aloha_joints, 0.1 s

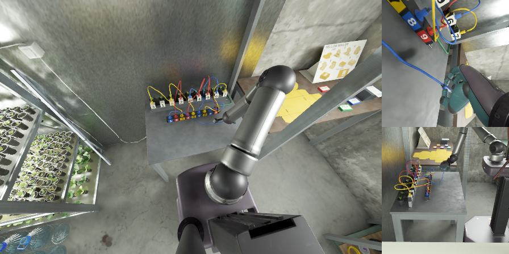R joints 42 60 17 109 34 -43 -70, 482 -298 63, -13 -50 -85, 96 -29 2, 1, tips 17 34 106, 20 56 109, 7 45 64, -10 43 57, -22 41 52. Torso joints 746. Base. Head -12 58. Camera 10 137 857, 52 -11 -85, -21 -98 0
[0.733, 1.042, 0.294, 1.898, 0.597, -0.747, -1.229, 0.01, 0.017, 0.034, 0.106, 0.020, 0.056, 0.109, 0.007, 0.045, 0.064, -0.010, 0.043, 0.057, -0.022, 0.041, 0.052, 0.746, 0.000, 0.000, 0.000, -0.217, 1.013]

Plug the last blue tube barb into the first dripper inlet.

[0.741, 0.857, 0.359, 1.972, 0.738, -0.650, -1.190, 0.00, 0.019, 0.045, 0.100, 0.022, 0.041, 0.099, 0.007, 0.045, 0.064, -0.010, 0.043, 0.057, -0.021, 0.042, 0.051, 0.746, 0.000, 0.000, 0.000, -0.216, 1.013]
